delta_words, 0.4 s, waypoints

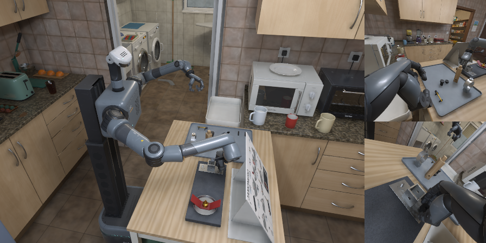R 201 950 956, 0 100 1, -9 -1 100, 22, tips 17 28 124, 25 66 124, 6 67 124, -13 40 66. L 93 783 1501, -9 76 -65, -95 13 28, 12, tips 17 -26 108, 26 -66 109, 6 -44 74, -13 -40 66. Base. Camera 1005, 0 56 83, 100 0 0

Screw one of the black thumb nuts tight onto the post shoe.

R left 1 away 1 tipnear 1 cw 26 close 18t503528489i499487496m500488495r500500498 L away 1 tipaway 0 close 1t500500500i500500500m500500500r500500499 B500500500
